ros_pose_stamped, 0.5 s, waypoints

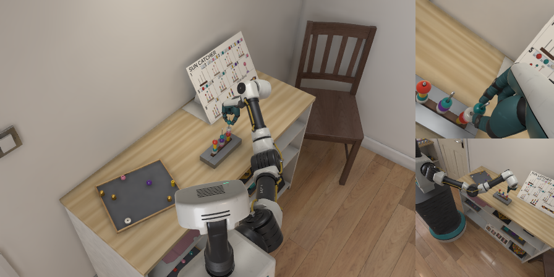R 527 -608 955, -2 13 -99, 99 15 0, 7, tips 15 31 124, 15 61 126, 7 44 62, -10 43 56, -22 42 50. Base. Camera -227 303 2063, 48 -50 -72, -72 -70 0
pose: {position: {x: 0.5268, y: -0.6080, z: 0.9551}, orientation: {x: -0.650, y: -0.757, z: -0.041, w: 0.052}}
gripper: {position: 0.0069}
thumb: {thumb_x: 0.0152, thumb_y: 0.0307, thumb_z: 0.1245}
index: {index_x: 0.0154, index_y: 0.0607, index_z: 0.1257}
middle: {middle_x: 0.0068, middle_y: 0.0445, middle_z: 0.0624}
ring: {ring_x: -0.0098, ring_y: 0.0433, ring_z: 0.0557}
little: {little_x: -0.0219, little_y: 0.0418, little_z: 0.0504}
base: {forward: 0.0000, left: 0.0000, turn_left: 0.000}

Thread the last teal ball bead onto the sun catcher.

pose: {position: {x: 0.5274, y: -0.6078, z: 0.9308}, orientation: {x: -0.650, y: -0.757, z: -0.042, w: 0.051}}
gripper: {position: 0.0103}
thumb: {thumb_x: 0.0151, thumb_y: 0.0271, thumb_z: 0.1243}
index: {index_x: 0.0144, index_y: 0.0638, index_z: 0.1257}
middle: {middle_x: 0.0067, middle_y: 0.0445, middle_z: 0.0623}
ring: {ring_x: -0.0099, ring_y: 0.0435, ring_z: 0.0556}
little: {little_x: -0.0211, little_y: 0.0410, little_z: 0.0511}
base: {forward: 0.0001, left: 0.0001, turn_left: 0.000}
